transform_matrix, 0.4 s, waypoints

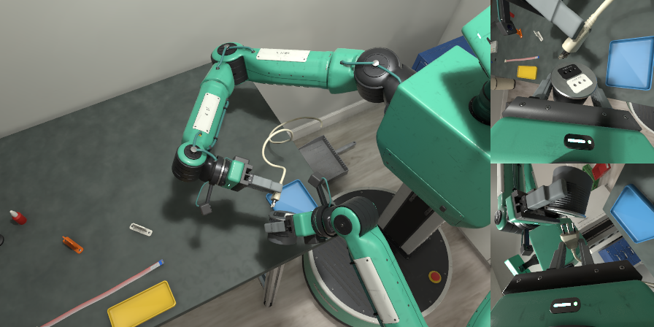R 437 -201 213, -64 71 -29, -2 -39 -92, 26. L 469 -132 168, 35 -56 -75, -83 19 -52, 69. Camera 755 108 1067, -31 -41 -86, -79 61 -1
right matrix: 0.768 -0.017 -0.640 0.437 0.584 -0.392 0.711 -0.201 -0.263 -0.920 -0.290 0.213; gripper: 0.026
left matrix: -0.433 -0.831 0.350 0.469 -0.808 0.185 -0.559 -0.132 0.400 -0.524 -0.752 0.168; gripper: 0.069

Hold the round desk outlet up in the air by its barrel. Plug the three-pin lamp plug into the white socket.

right matrix: 0.747 -0.295 -0.596 0.417 0.520 -0.301 0.800 -0.185 -0.416 -0.907 -0.072 0.223; gripper: 0.000
left matrix: -0.476 -0.764 0.435 0.465 -0.848 0.268 -0.458 -0.111 0.234 -0.587 -0.775 0.183; gripper: 0.059
